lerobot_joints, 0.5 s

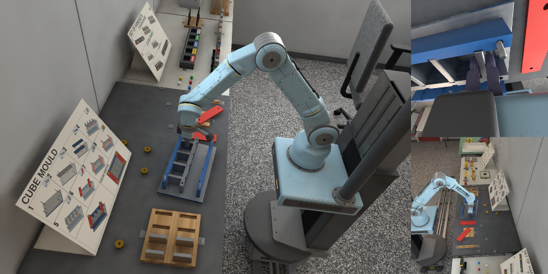R joints -2 38 5 104 -17 45 6, 570 51 58, 0 0 -100, -12 -99 0, 9. Torso joints 473. Base. Camera 511 857 928, -1 -70 -71, -99 -8 10
{"j1.pos": -2.0, "j2.pos": 38.2, "j3.pos": 5.1, "j4.pos": 103.5, "j5.pos": -16.5, "j6.pos": 44.5, "j7.pos": 5.5, "grip.pos": 13, "t1.pos": 473.3, "forward.pos": 0.0, "left.pos": 0.0, "turn_left.pos": 0.0}

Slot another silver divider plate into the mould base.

{"j1.pos": -2.0, "j2.pos": 38.0, "j3.pos": 5.2, "j4.pos": 103.4, "j5.pos": -16.5, "j6.pos": 45.0, "j7.pos": 5.4, "grip.pos": 31, "t1.pos": 473.4, "forward.pos": 0.0, "left.pos": 0.0, "turn_left.pos": 0.0}
